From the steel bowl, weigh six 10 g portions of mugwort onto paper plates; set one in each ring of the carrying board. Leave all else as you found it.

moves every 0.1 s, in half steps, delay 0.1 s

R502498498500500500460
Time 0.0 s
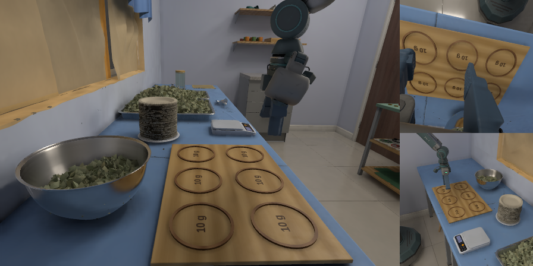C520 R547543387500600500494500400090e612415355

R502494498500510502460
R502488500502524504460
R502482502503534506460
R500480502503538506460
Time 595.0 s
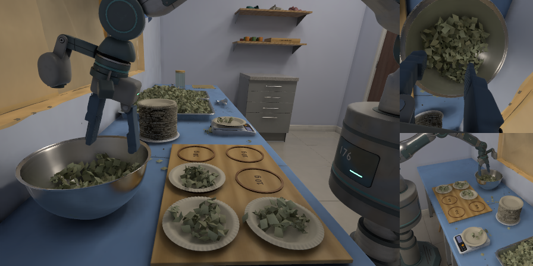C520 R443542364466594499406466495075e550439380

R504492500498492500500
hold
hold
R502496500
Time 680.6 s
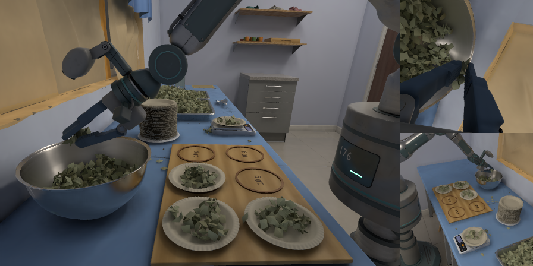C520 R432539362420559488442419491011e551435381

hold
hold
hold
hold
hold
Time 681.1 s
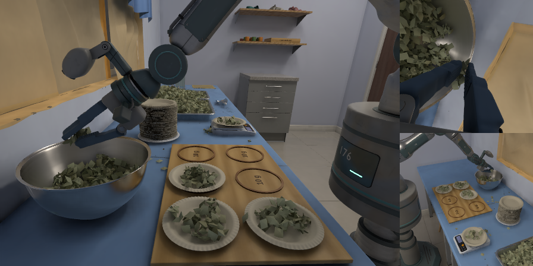C520 R432539362420559488442419491011e551435381

hold
hold
hold
hold
hold
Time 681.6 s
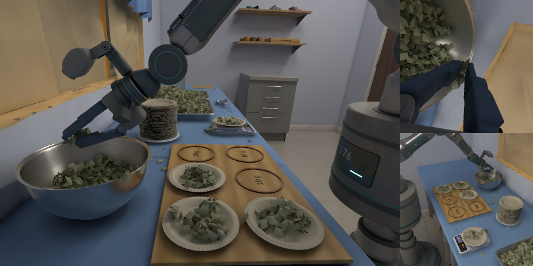C520 R432539362420559488442419491011e551435381

hold
hold
hold
hold
hold
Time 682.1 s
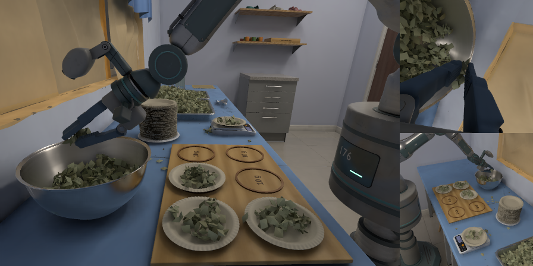C520 R432539362420559488442419491011e551435381

hold
hold
hold
hold
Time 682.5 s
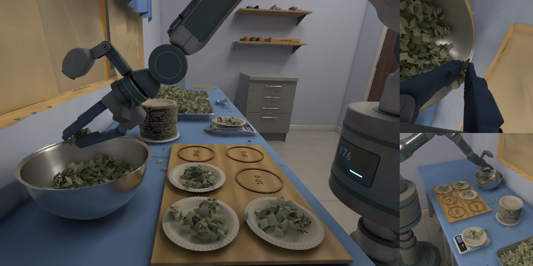C520 R432539362420559488442419491011e551435381

hold
hold
hold
hold
hold
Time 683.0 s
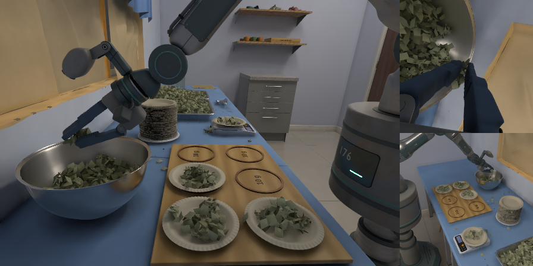C520 R432539362420559488442419491011e551435381

hold
hold
hold
hold
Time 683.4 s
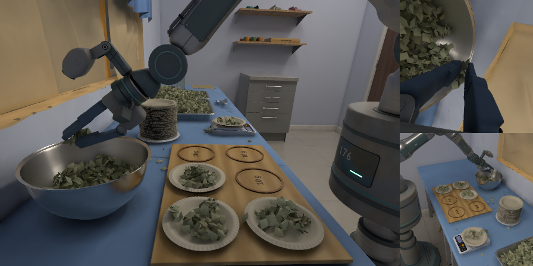C520 R432539362420559488442419491011e551435381

hold
hold
hold
hold
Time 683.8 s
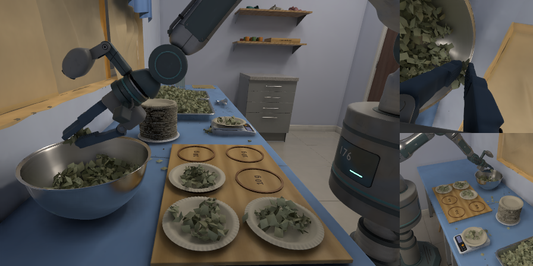C520 R432539362420559488442419491011e551435381

R502496500500500500507
hold
hold
hold
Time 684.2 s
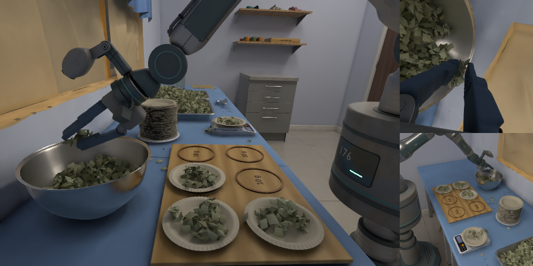C520 R432539362420559488442419491018e551435381

hold
hold
R504498501500500500496
hold
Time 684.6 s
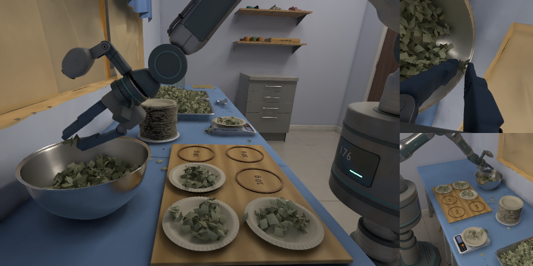C520 R432539362420559488442419491018e551435381

hold
hold
hold
hold
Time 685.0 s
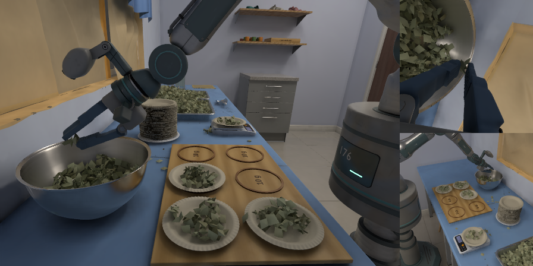C520 R432539361420559488442419491014e551435381

hold
hold
hold
hold
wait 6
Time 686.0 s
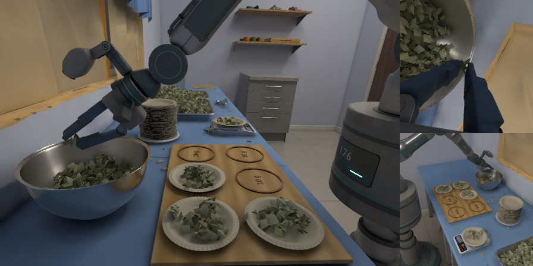C520 R432539362420559488442419491014e551435381

hold
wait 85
R503514507502500484516
R505530511504500470531
R506536515505500464500
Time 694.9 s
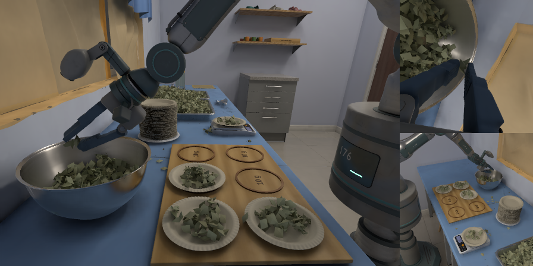C520 R432541362424564488437423491024e551435381

R508532511505500466500
R509532509503500466520
R509538509503500462500
R509550511505500462516
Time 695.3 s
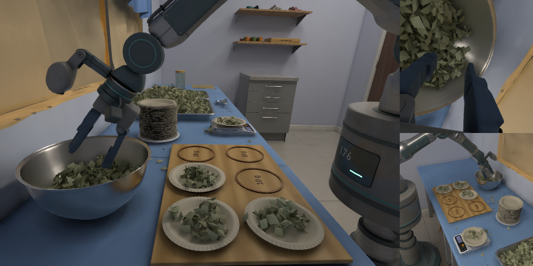C520 R433549364442581491420441489065e548440381

R510564512505498462500
R510576512504500470500
R507578507502500484500
R492568501500500500500
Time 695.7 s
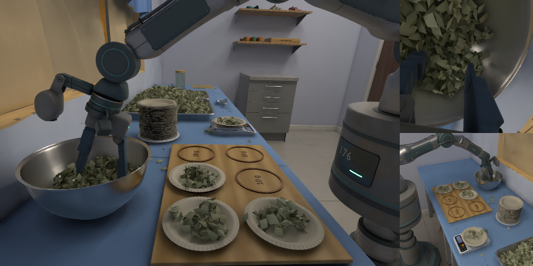C520 R434563366462592494409462487075e542455382

R468546495498500516500
R449522492496500526500
R441498491495500532500
R447486492495500532487
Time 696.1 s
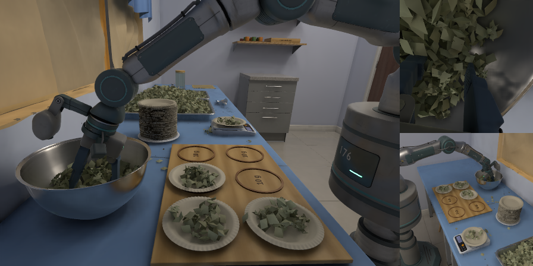C520 R427571365453588493413453487075e540466382

R462484496496500530500
R480492497496500526468
R490496499497500522500
R498498498497500518468
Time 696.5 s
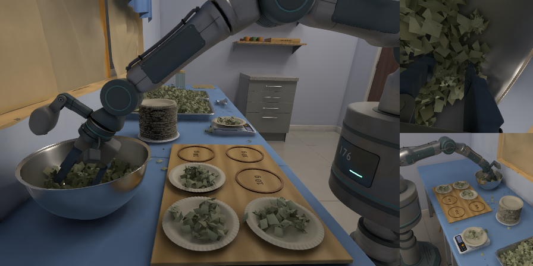C520 R420570364438578490423437488045e540467382

R502500500498500514500
R504500503499500510500
hold
hold
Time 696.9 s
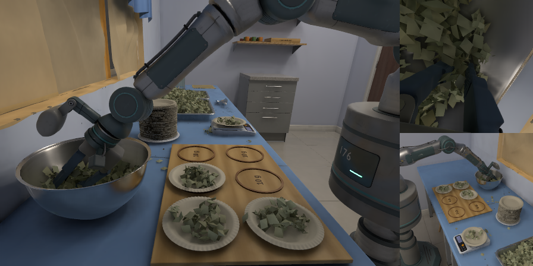C520 R420570364432572490428431489024e540466381

hold
R504488501
R504470503
R502452502500500502500
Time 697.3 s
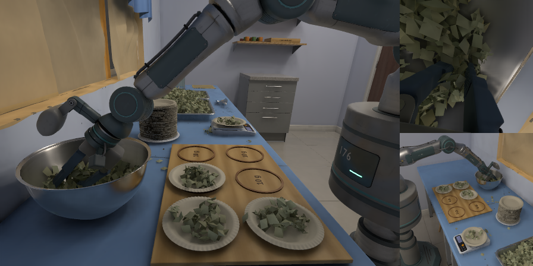C520 R420569364432572489429431489024e540466381

R504446503
R510442499500500502500
R525438498501502506500
R535432495500502512500
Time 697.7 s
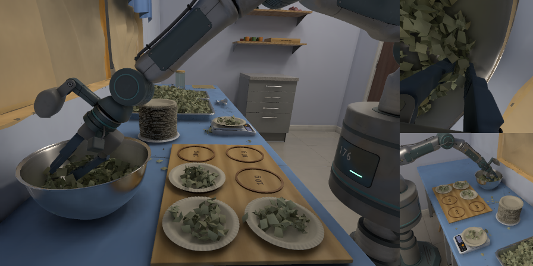C520 R421559364431571489430430489024e542458382

R544430492500502516500
R543430494498500518500
R543428494496498518500
R533440494496498514500
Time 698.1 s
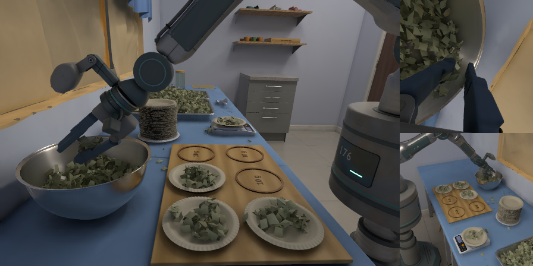C520 R429545362423563489438422491024e548442380

R519466496
hold
R502500502500500500500
hold
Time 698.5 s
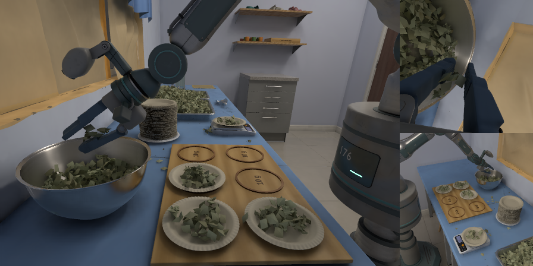C520 R432540362420559488442419491024e551435381

hold
R502496500
hold
hold
